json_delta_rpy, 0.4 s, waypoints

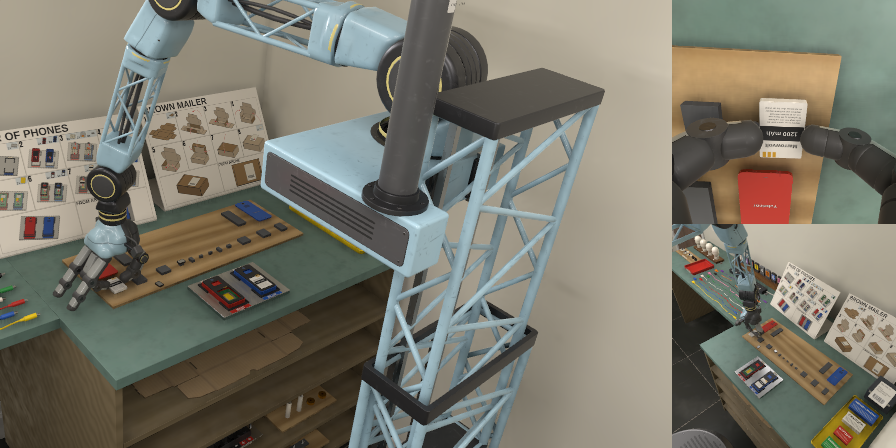R 696 184 23, 0 -1 -100, -1 100 -1, 26, tips 0 -27 158, 30 120 161, 0 22 160, -30 121 160. Camera -554 894 1022, 57 -67 -49, -70 -70 13

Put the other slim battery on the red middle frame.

{"arm": {"position": {"x": -4.3, "y": -3.7, "z": 17.1}, "rotation": {"roll": -0.1, "pitch": -0.5, "yaw": -0.1}, "grip": 0.15, "thumb": {"thumb_x": 0.0, "thumb_y": 1.3, "thumb_z": -0.5}, "index": {"index_x": 0.0, "index_y": -2.5, "index_z": 1.4}, "middle": {"middle_x": 0.0, "middle_y": -1.7, "middle_z": -0.8}, "ring": {"ring_x": 0.0, "ring_y": 0.1, "ring_z": 0.0}}}
